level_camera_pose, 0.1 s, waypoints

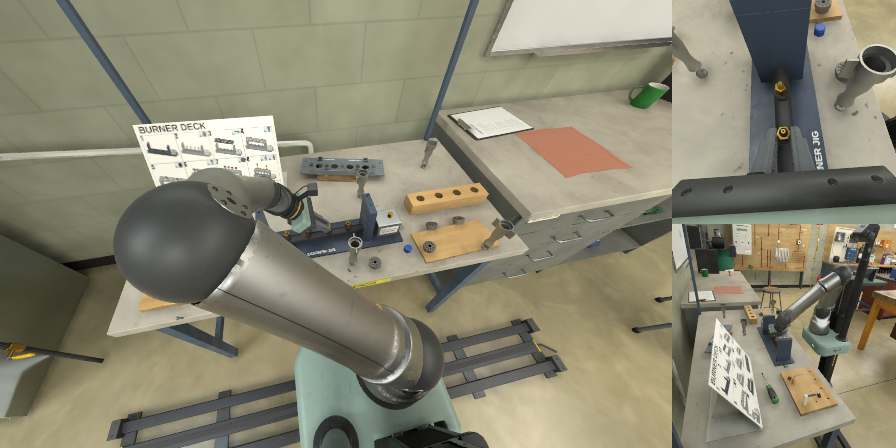R -33 557 416, 62 77 13, 21 0 -98, 15. Base. Camera 635, 0 80 60, 100 0 0
R492639354562577513521500402015 B500500500

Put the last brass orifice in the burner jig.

R492640354562577512520499402000
